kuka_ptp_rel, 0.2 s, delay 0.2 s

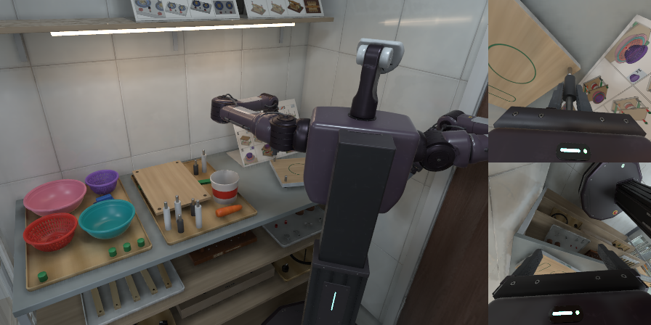R joints 4 102 -5 137 -58 20 63, 342 -229 164, 8 41 -91, -98 17 0, 110. L joints 91 62 -98 93 -64 -3 98, 570 313 101, 31 -12 -94, 38 92 1, 23. Torso joints 724. Base. Camera -912 124 823, 86 20 -48, 24 -97 2

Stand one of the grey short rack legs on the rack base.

R: PTP_REL {A1 -0.17, A2 -0.05, A3 -0.05, A4 -0.07, A5 0.07, A6 -0.14, A7 -0.12}
L: PTP_REL {A1 0.52, A2 -0.34, A3 -1.88, A4 -0.15, A5 1.41, A6 0.10, A7 0.23}
L: GRIP(0.0)
SET_torso({t1 0.9})
